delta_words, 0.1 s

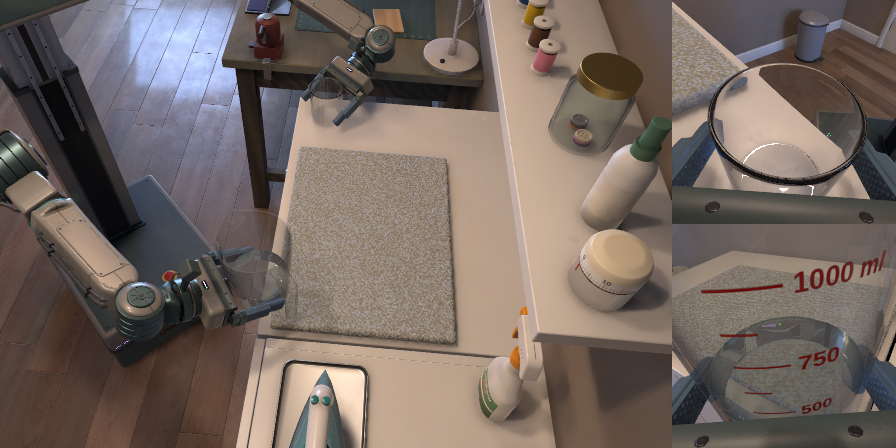R -103 823 496, 82 30 48, 50 1 -86, 107. L -5 891 1013, -66 44 -60, -67 0 74, 104. Camera 929, 3 80 60, 100 -3 0

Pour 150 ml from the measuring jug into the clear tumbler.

R left 1 up 1 tipaway 0 close 10 L down 6 tipnear 1
